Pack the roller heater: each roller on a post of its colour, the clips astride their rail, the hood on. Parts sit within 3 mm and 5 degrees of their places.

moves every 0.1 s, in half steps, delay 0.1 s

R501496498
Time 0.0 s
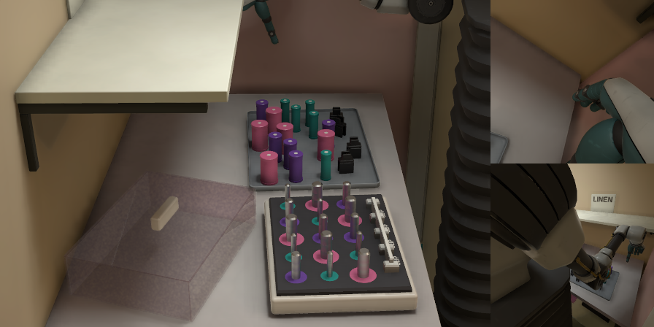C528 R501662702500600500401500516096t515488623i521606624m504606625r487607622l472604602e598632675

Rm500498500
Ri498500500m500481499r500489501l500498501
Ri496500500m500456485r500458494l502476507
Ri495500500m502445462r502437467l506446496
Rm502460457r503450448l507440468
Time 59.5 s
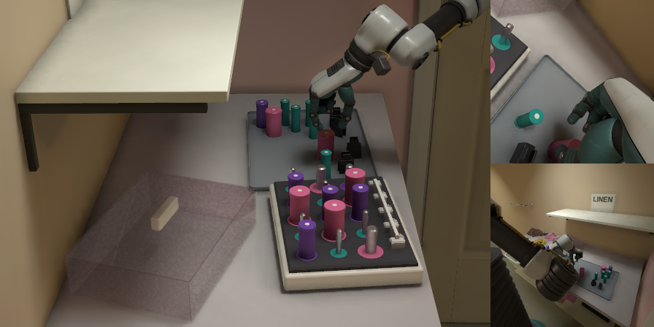C528 R540681626506599513400506505017t515525624i515569625m507544574r490540566l479539560e627615663

R486508606512536502500
R486510606513536500500
R488510607511536499500
R488508605510536501500
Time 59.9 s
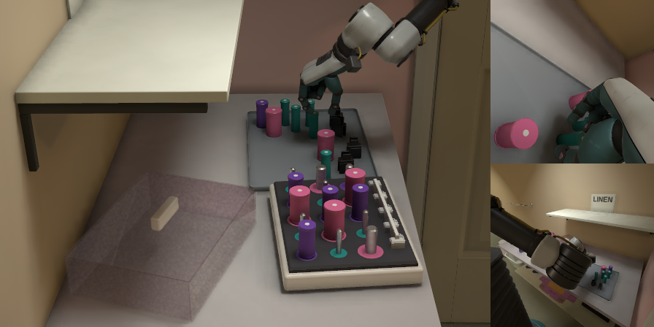C528 R537683650510598519405504531017t515524624i515569625m507544574r490540566l479539560e623606668

R486508606510536501500
R487508599510534501500
R491506582508526499500
R495504559507520501500
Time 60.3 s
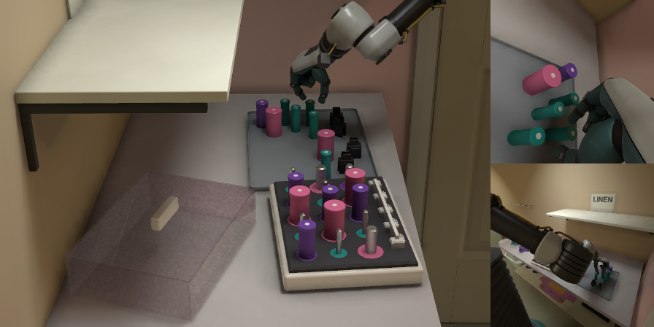C528 R534686671515596521415502553017t515524624i515569625m507544574r490540566l479539560e621606667

R498500530
R501498508503504500500
hold
R501496496500500500500
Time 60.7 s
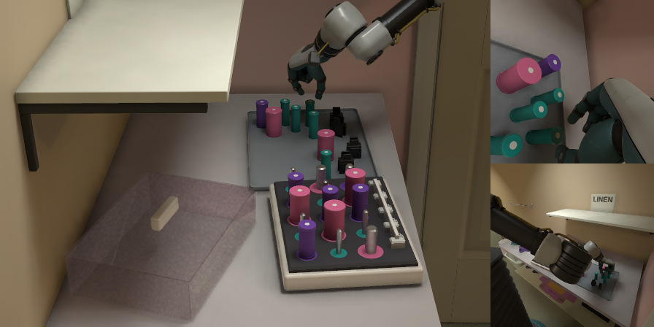C528 R534686675516596523418500557017t515524624i515569625m507544574r490540566l479539560e620607666

R500496497
R500498497
R501506498
R501516498t500506500i500496500
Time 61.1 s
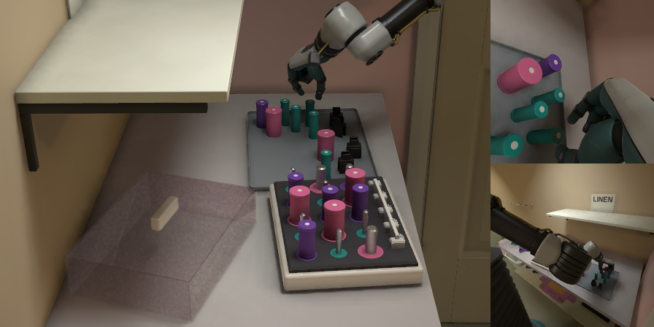C528 R534687675516596522418501557017t515524624i515569625m507544574r490540566l479539560e621608666

R500526497t500501500i500498500
R501530496t500506499i500495499m499500499r500500499l500500499
R501524496t500504500i500497500m499500501r500499500
R503514497t500503500r500500501
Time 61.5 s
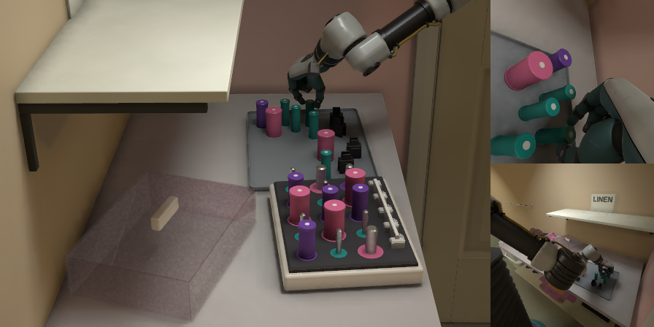C528 R534693675516596522418501557010t515529624i516565625m506544573r490540565l478539559e622616661

R501504498t500498500i500502500m500500501r500500501
R501494498t500503499i500496499m500500499r500500499
R500468500500500503500t501511497i501490497m500500497r500500497l501500497
R500442497t501514496i501487496
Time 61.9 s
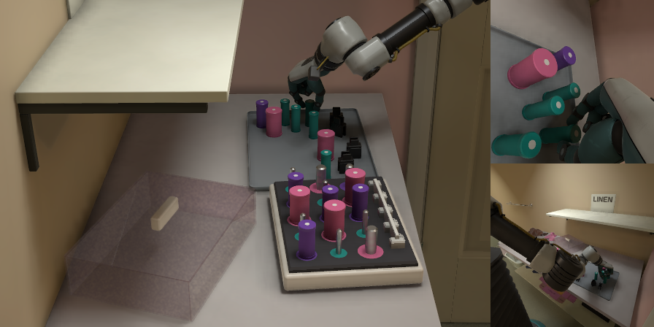C528 R534692675515596522418500557008t515531624i516564624m506544573r490540565l479539558e622614662

R497426485m500500497r500500497
R496422468i502489497m500500497r500500497l501501498
R491438443m500500497r500500497l501501498
R489458420t501511497m500500497r500500497l500500498
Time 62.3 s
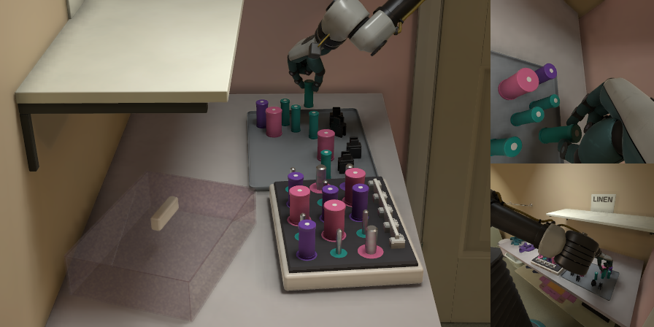C528 R533678669515596523418499557007t515532623i516563625m506544569r490540561l479540555e617598670

R486476402m500500497r500500497l500500498
R482484391
R480488384m500500497r500501498l500501498
R480488381501500498500
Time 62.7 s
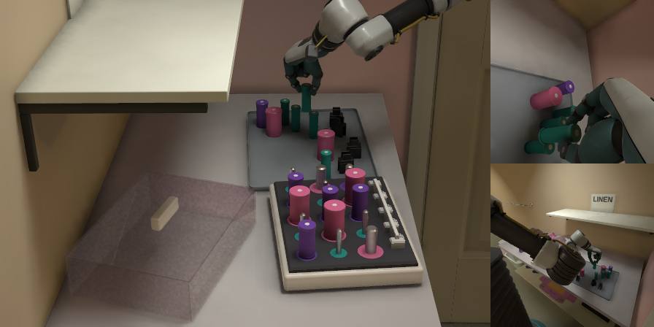C528 R529674647515596522418500557007t515532623i516563625m506544566r490540558l479540553e617621654

R481488382
R482488385m500501498r499501499l500501499
R482488385
R482488385
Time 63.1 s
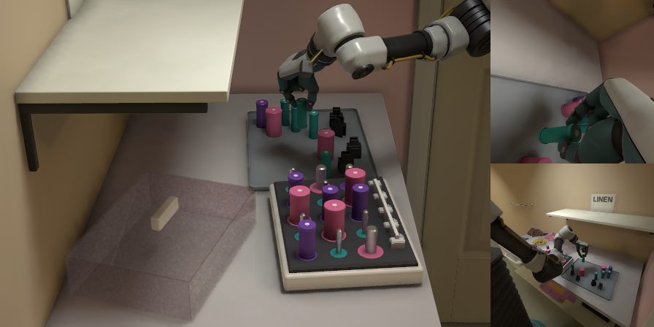C528 R525672623516596523418500557007t515532623i516563625m506545563r490541557l478542551e613637625

R482488385r500501499
R482488388
R482488388
R484490392
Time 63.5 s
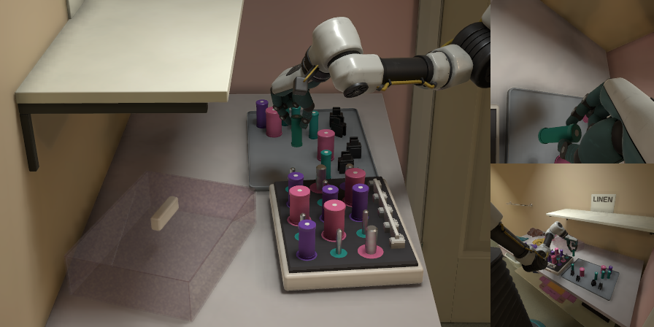C528 R521670599516596523418500557007t515532623i516563625m506545563r490542556l478542551e608639599

R488496412
R492502435
R497504466
hold
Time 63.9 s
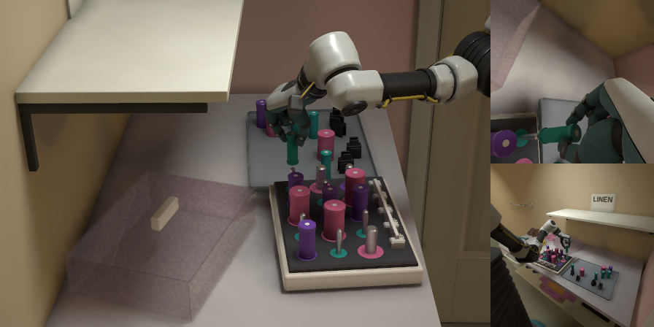C528 R518670584516596523418500557007t515532623i516563625m506545563r490542556l478542551e606636586

R503498500
hold
hold
R504498498503500500500
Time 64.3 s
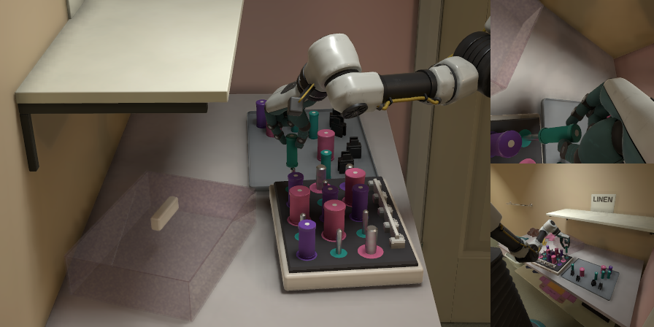C528 R518670584516596523418500557007t515532623i516563625m506545563r490542556l478542551e606636586

R504502498506500500500
R504510498504500501500
R503516500
R503526500
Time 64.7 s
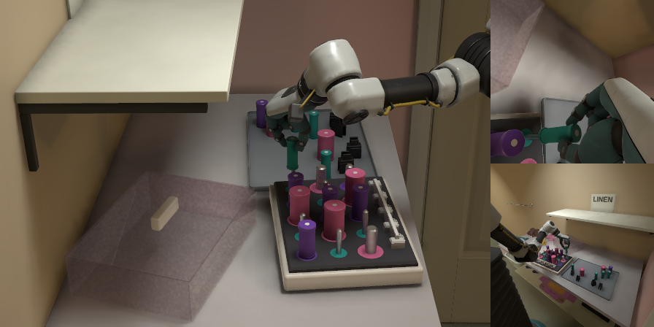C528 R519673584515595526418498557007t515532623i516563625m506545563r490542556l478542551e606636585

R503532500
R503538500
R503536500
R503526500
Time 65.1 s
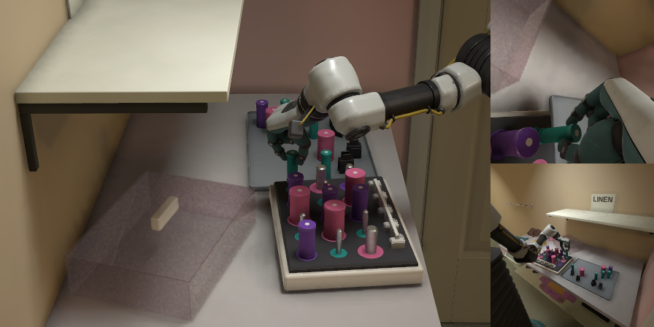C528 R519681584515595526418498557007t515532623i516563625m506545563r490542556l478542551e607637585

R503514500t502509498i501491498r500501499
R503506500t500503499i500497499r500501500
Rt500499500i500501500r500499500
R503498500t500497500i500503500r500499500
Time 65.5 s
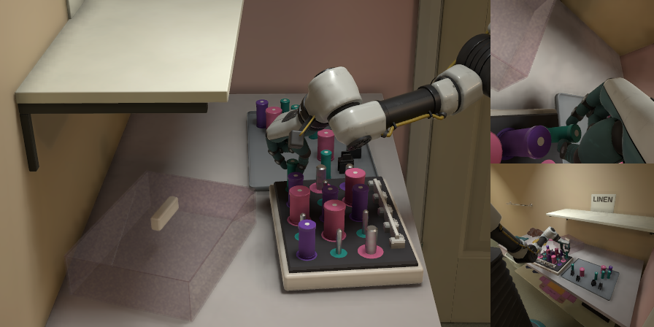C528 R519684584515595525418498557010t515530624i516565625m506545563r490542556l478542551e607637585

hold
hold
Rt500497500m500499503r500499502l500499502
Ri500501500m500499507r500499506l500499503
Rt500497500i499502500m500498507l501497504
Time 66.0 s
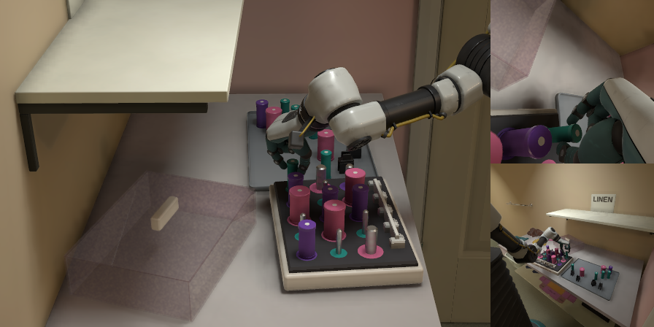C528 R519684584515595525418498557013t515527624i516567625m506544566r490541559l478541553e607637585

Rt500498501l501499505
R503494500m500499503r500500502
Rm500500502r500500502l500500503
Rm500500502r500500502
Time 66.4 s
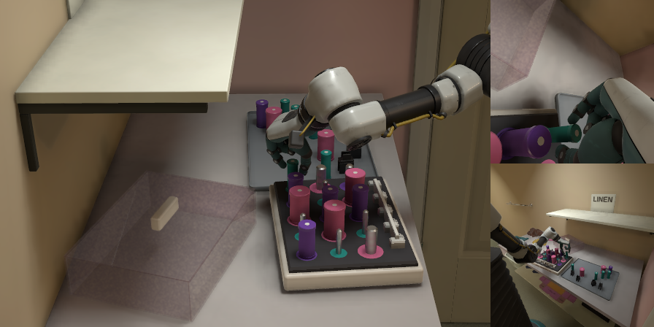C528 R519684584515595525418498557016t515525625i515569625m506542571r490540564l479539558e607637585

Rm500501502r500500502l500500502
Rr500500502
R503484500
R503462500m500501502
R505450507
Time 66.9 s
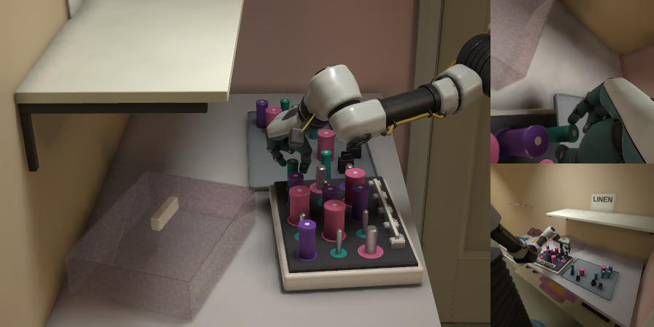C528 R519681584515595525418498557016t515525625i515569625m506543573r490540566l478539560e607637586

R504452517500498500500
R506468539500496500500
R507486563500494500500
R509502586500492500500
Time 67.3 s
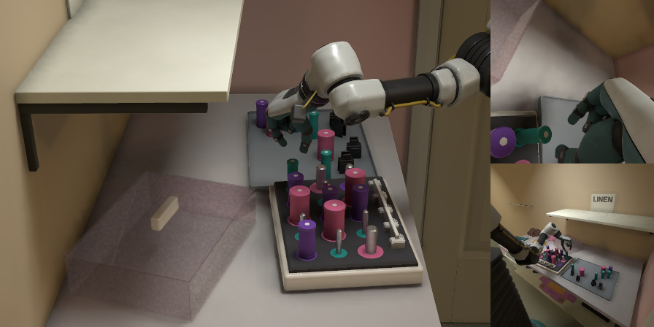C528 R519674592515596526417498555016t515525625i515569625m506543574r490540566l478539560e608639593

R510508600500490500500
R512508604498490499500
R513508605498492499500
R512510604500492500500
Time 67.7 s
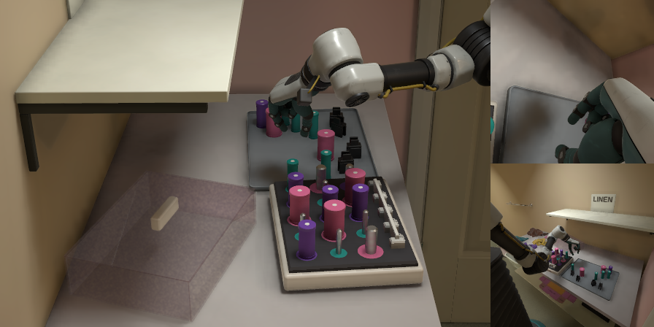C528 R521677614514596526413499549016t515525625i515569625m506543574r490540566l478539560e612639615

R510510603499490502500
R510510603499490502500
R510510603500490500500
R510510606498492499500
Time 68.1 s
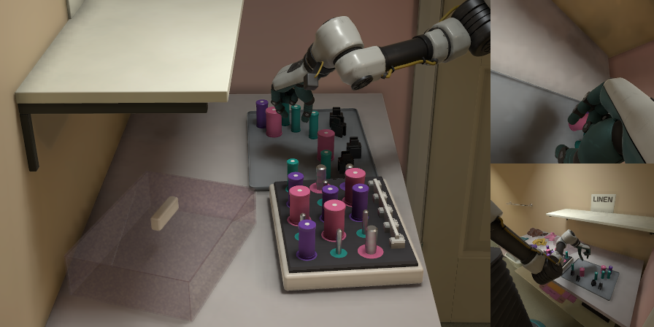C528 R523680636512596526410499543016t515525625i515569625m506543574r490540566l478539560e617632640

R509510604497492500500
R510510603499490502500
R510510600500490500500
R507510587500492500500
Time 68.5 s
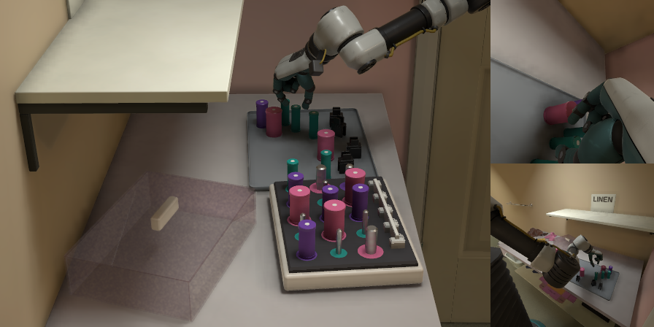C528 R525683659510596526407500536016t515525625i515569625m506543574r490540566l478539560e619616659

R506514568500494500500
R505512541
R503504515
R502498501
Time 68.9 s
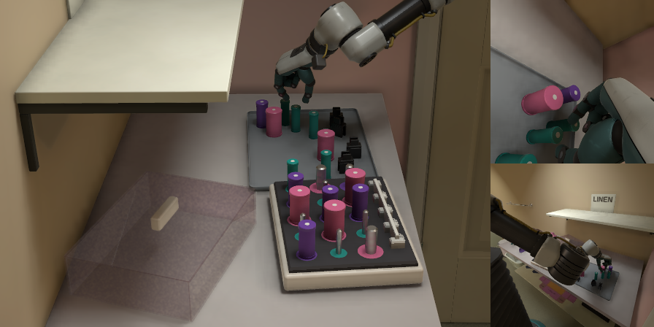C528 R526686669509596526406500534016t515525625i515569625m506543574r490540566l478539560e619610664

hold
hold
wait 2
R500498497
hold
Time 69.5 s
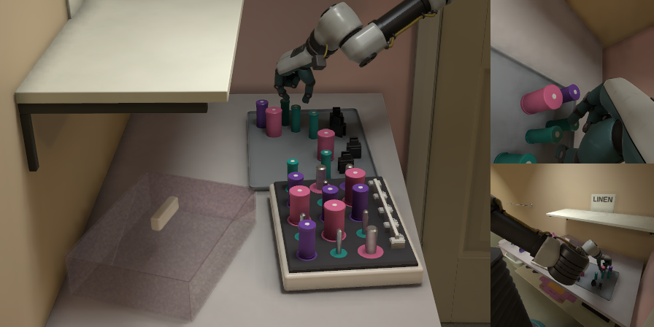C528 R526686669509596526406500534016t515525625i515569625m506543574r490540566l478539560e619611663

hold
hold
R500506497
R501518496t500506500i500496501
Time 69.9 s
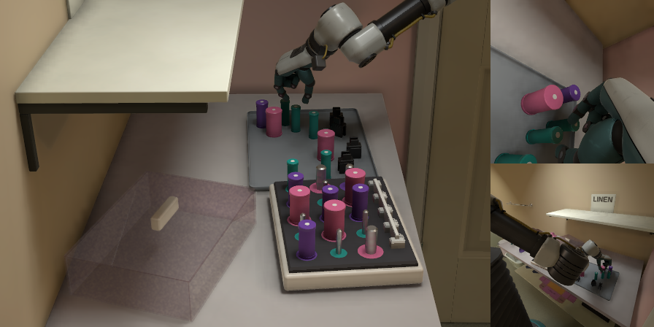C528 R525686669509596526406500534016t515525625i515569625m506543574r490540566l478539560e619612663

R501528496i501490501
R503530497t500506500i500495500
R500524497t500505500i500494500
R501514498t501506498i501494498m500500499
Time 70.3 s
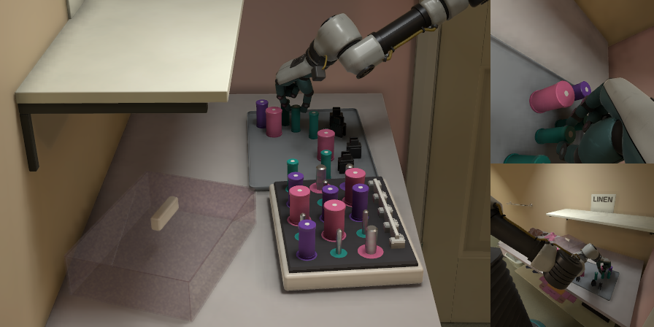C528 R526693668509596526406500534009t515530625i515563626m506544575r490540566l478539560e620618658

R501506498t501511496i502488496m500500497r500500497l500500498
R501496498t502514495i503485494l501500497
R501472498t502515495m500500497r500500497
R500448497t502515496i502486496m500500497r500500497l501501497
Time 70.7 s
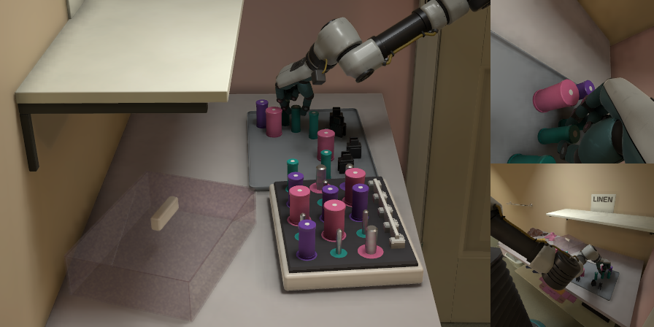C528 R526692668509596526406500534007t515531624i516562625m507544572r490540563l479539557e620618659

R500440484m500500497r500500497
R500448466m500500497r500500497l500500498
R500458435500502500500m500500497r500500497l500500498
R498466409500504500500
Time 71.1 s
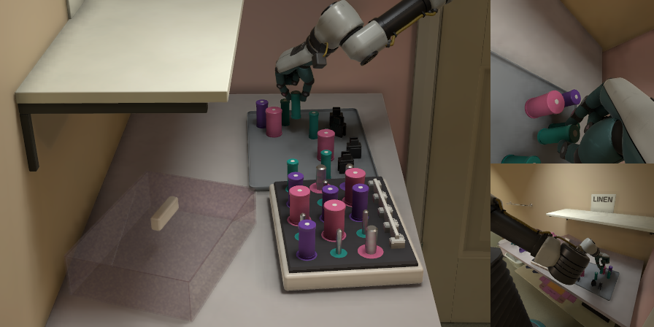C528 R525682662509596526406500534007t515531624i516562626m507544568r490540559l479540554e619611663

R495470391m500500497r500501498l500501498
R495472386501504498500
R495474386m500500497r499501498l500501498
R495474386500504500500
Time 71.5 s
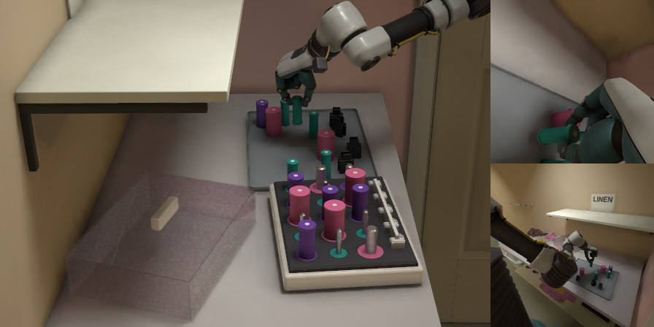C528 R524676639510596526407500537007t515531624i516562626m507544565r490541557l478541552e618627648

R496474387
R498474388498502499500m500501499r500502499
R497472385498504499500
R498474388500504500500
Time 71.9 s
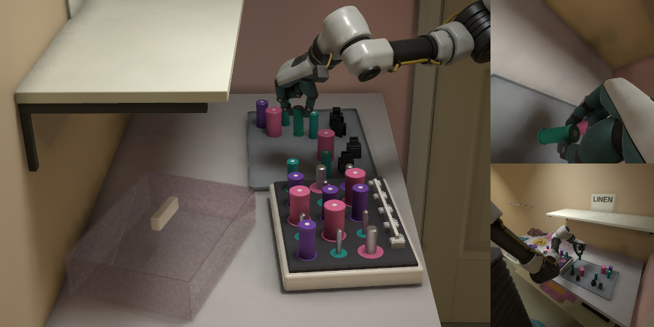C528 R523671615511596525408500539008t515531624i515562626m507545563r490543556l478541551e614638623

R496474387
R496474390501502498500
R496478390500504500500
R496484387500504500500
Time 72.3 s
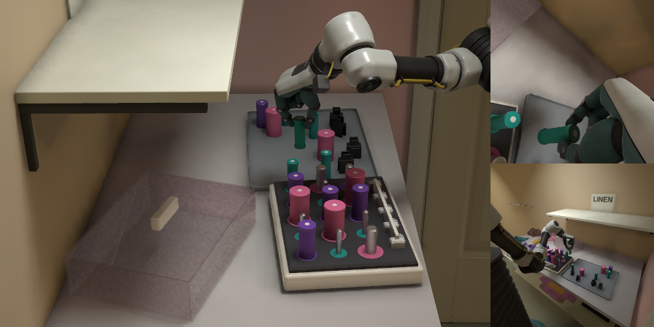C528 R522666591511596525409500541008t515531624i515562626m507545563r490543556l478541551e611640597

R497492385500504500500
R497496385
R499498387500504500500
R499496387
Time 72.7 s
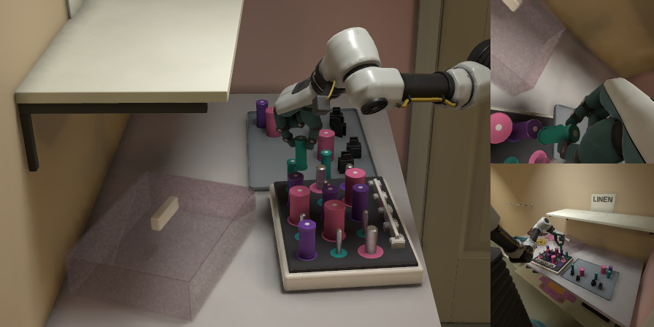C528 R521666567513596525410501544008t515531624i515562626m507545563r490543556l478541551e609635575

R499498392499502502500
R499504399499502502500
R499516423
R500524450499502502500
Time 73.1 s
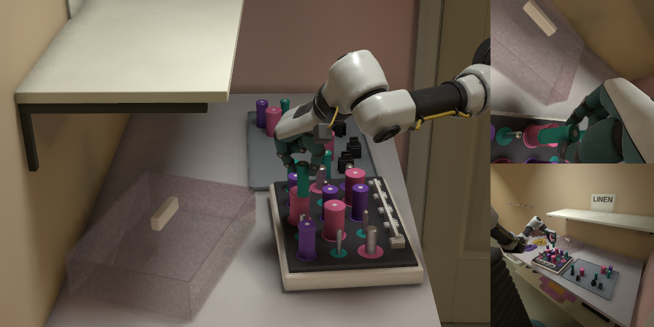C528 R521667546513596525411500545008t515531624i515562626m507545563r490543556l478541551e607627561

R501518477
hold
hold
Rt503514496
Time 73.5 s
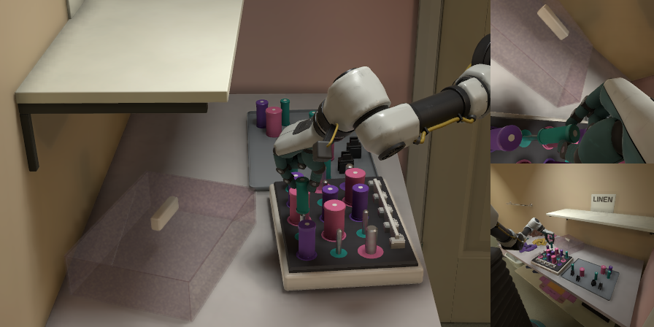C528 R520670543512596524411500546008t515531624i515562626m507545563r490543556l478541551e607626559

hold
hold
hold
R504496501
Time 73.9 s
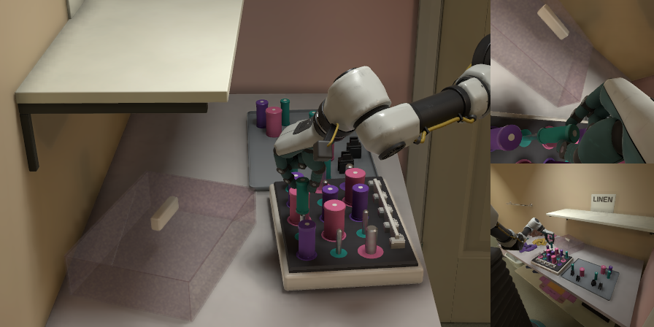C528 R520670543512596524411500546008t516531624i515562626m507545563r490543556l478541551e607626559

hold
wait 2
R503500500
R503502500497500500500
R503510500
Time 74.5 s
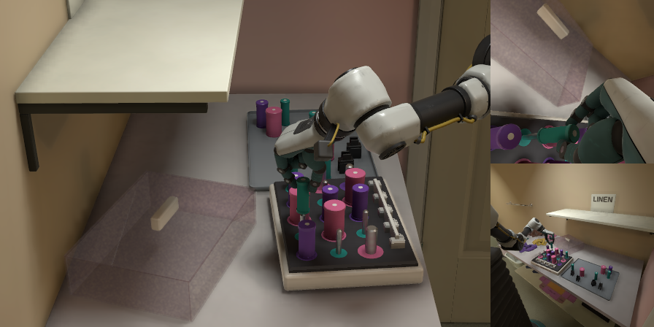C528 R521670543512596524411500546008t516531624i515562626m507545563r490543556l478541551e607626560

R503516500
R503526500
R503532500
R503536500
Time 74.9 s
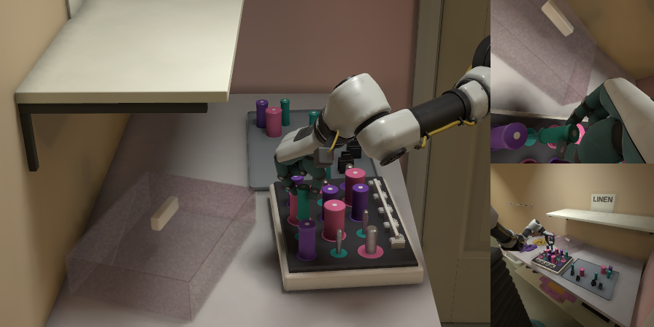C528 R521675543513597523411501546008t516531624i515562626m507545563r490543556l478541551e607626560

R503534500
R501526498
R501514498t500511497i501489497
R503506500t500504499i500496499
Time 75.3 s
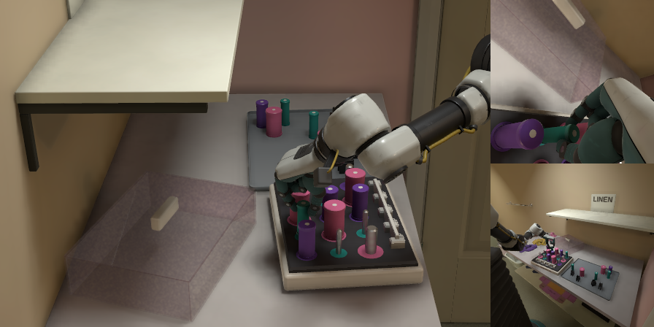C528 R521683543513597523411501546008t516531624i515562626m507545563r490543556l478541551e606626560

R503500500t500499500i500501500
Rt501497500i500503500
Rt501495500i500505500
R503498500t500494500i500507499m500498503r500498504l500499501
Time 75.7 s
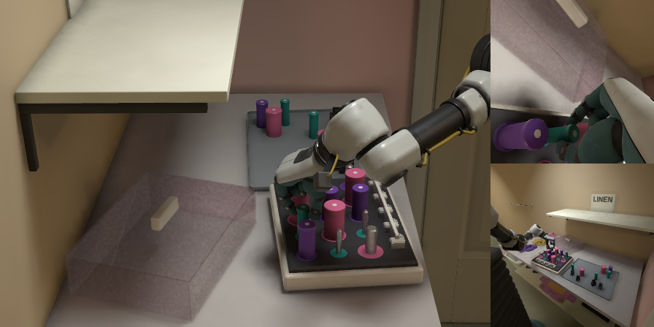C528 R521683543512597523411501546012t516528624i515565626m507545563r490543556l478541551e606626561

Rt499497500i500504499m500499504r500499504l501498505
Rm500498508r500498507l500499504
R503488500t499497500i500503500m500499507r500500504l500499503
R502466501m499500506r500500503l500500502
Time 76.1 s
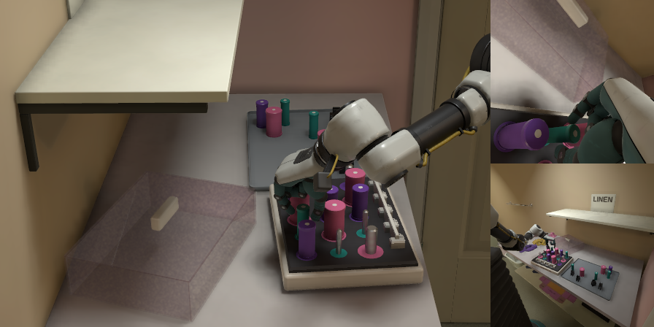C528 R521683543513597523411501546017t515524624i515570625m507543569r490541562l478540555e606626561

R502452510r500500502
R500458528497500500500r500500502l501500502
R499474554497498500500m500501501r500500502
R494488584496498502500l500500502
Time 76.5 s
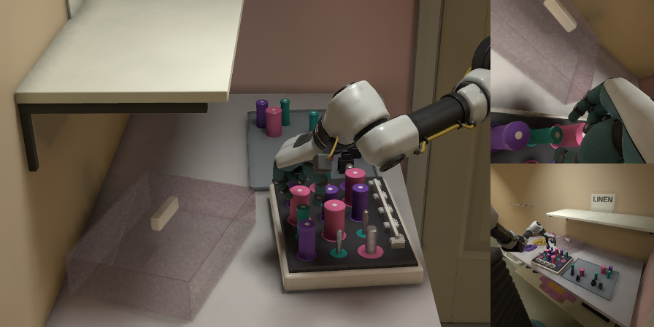C528 R520676547512597522411501546022t515521624i515573625m506543573r490541564l479539557e608630565

R492494603496498502500r500499501
R491496613495496503500r500499501
R491496613495496503500
R491496613495498503500
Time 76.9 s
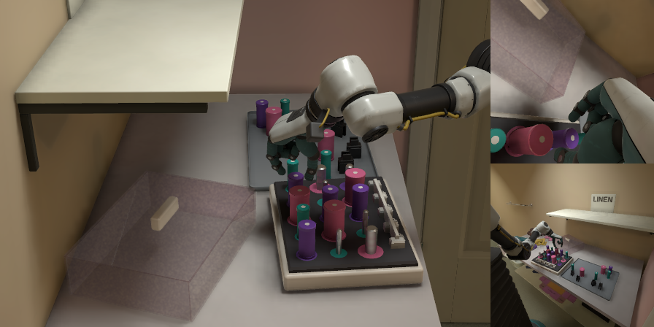C528 R518675569510598518410501543022t515521624i515573625m506544574r490540566l478540559e610637582

R490498614495498503500
R491500616495496503500
R493502614495496503500
R491506616495498503500
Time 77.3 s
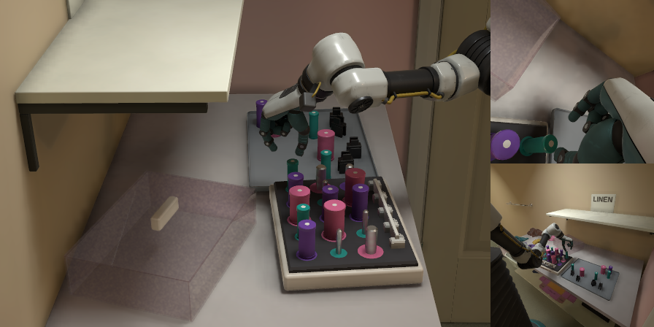C528 R515676594508599514409501541022t515521624i515573625m506544574r490540566l478540559e610639606

R490508614495498503500
R490508614495496503500
R491508613495496503500
R491510616495498503500
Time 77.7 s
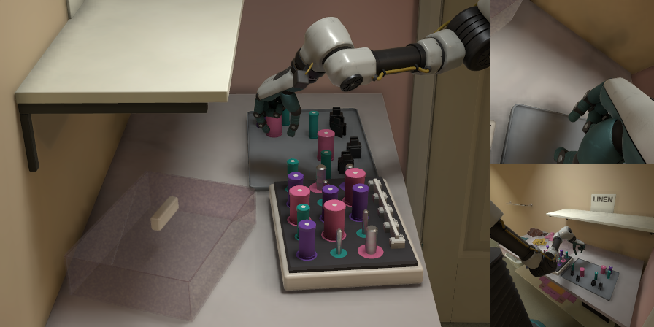C528 R513678618505599510408501539022t515521624i515573625m506544574r490540566l478540559e611633631

R491510613495498503500
R491510613495498503500
R491508613495498503500
R490508614495496503500
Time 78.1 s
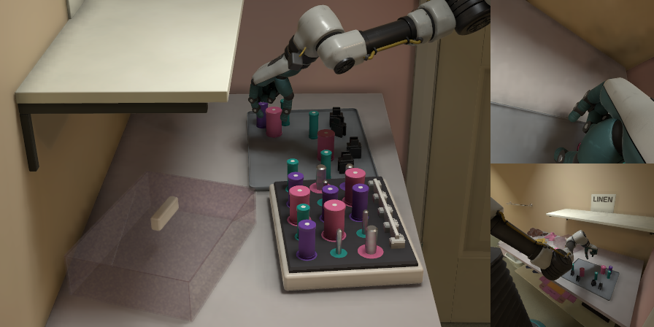C528 R511681642503600506407501537022t515521624i515573625m506544574r490540566l478540559e611622649

R491510613495496503500
R491510613495498503500
R490508604495498503500
R494506581497498503500
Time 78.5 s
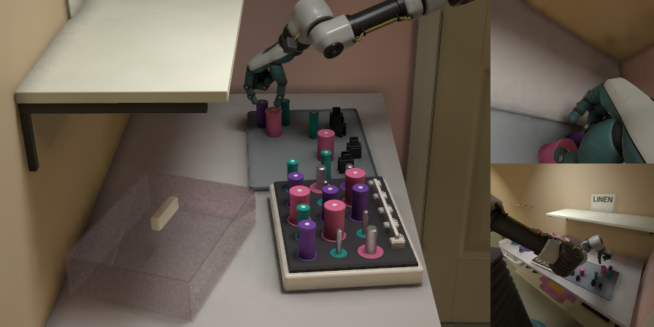C528 R508684667501600501406501535022t515521624i515573625m506544574r490540566l478540559e609614655

R498504556499498502500
R501500524
R502496504
hold
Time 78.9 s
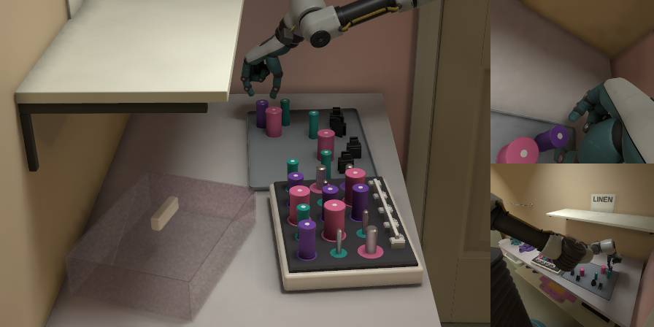C528 R507685677501600500406501534022t515521624i515573625m506544574r490540566l478540559e607613655

hold
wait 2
R501496496
R502496494
hold
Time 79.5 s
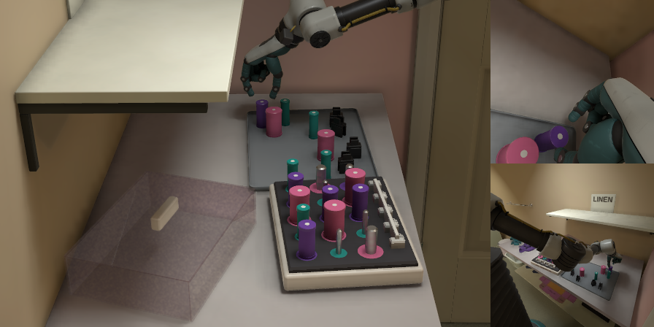C528 R507686676501600500406501534022t515521624i515573625m506544574r490540566l478540559e606613654

hold
hold
R501506498500500503500
R501518498t500505500i500495500
R501528498i500490500
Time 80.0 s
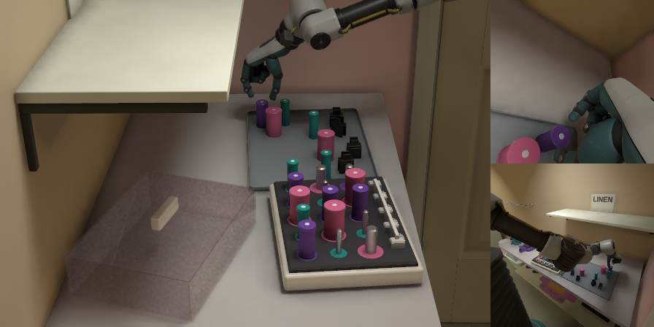C528 R507688677500600500406500534021t515522624i515572625m506544574r490540566l478540559e606614653

R503528497t500505500
R503522497t500504500i500495500
R504514495t500504499i500498499
Rt501510498i501492498m500500498r500500498l501500499
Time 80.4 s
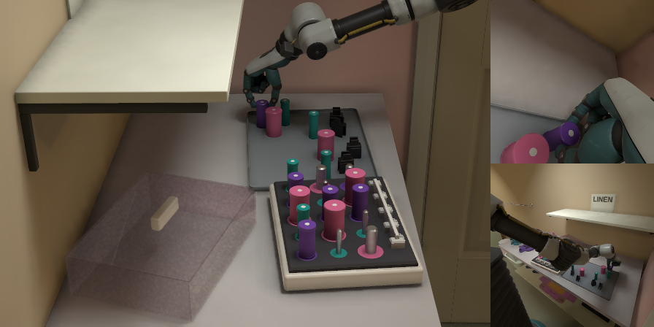C528 R507693677499600500406499534015t515525625i515566626m506544574r490540566l478540559e604617648

R503494497t502513497i502489497m500500497r500500497l501500497
R503470500t502513496i502487496m500500497r500500497
R503442500t501508498i501492498m500500497r500500497l501500498
R504418498t500505499i500495499m500500497r500500497l500500498
